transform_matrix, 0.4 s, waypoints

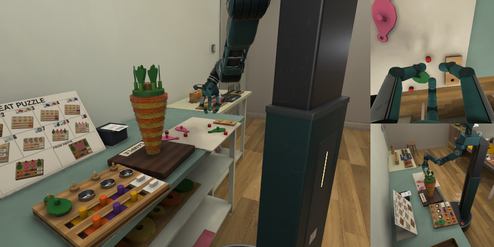R 503 -304 863, 8 -7 -99, -23 -97 5, 32, tips 0 -24 153, 22 12 153, -21 12 152. Base. Camera -342 603 1185, 72 -62 -30, -66 -75 -3
matrix: 0.969 -0.231 0.084 0.503 -0.225 -0.972 -0.071 -0.304 0.099 0.050 -0.994 0.863; gripper: 0.032; thumb: 0.000 -0.024 0.153; index: 0.022 0.012 0.153; middle: -0.021 0.012 0.152
base: 0.000 0.000 0.000

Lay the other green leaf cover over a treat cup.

matrix: 0.709 -0.705 -0.001 0.439 -0.705 -0.709 0.002 -0.284 -0.002 -0.001 -1.000 0.853; gripper: 0.033
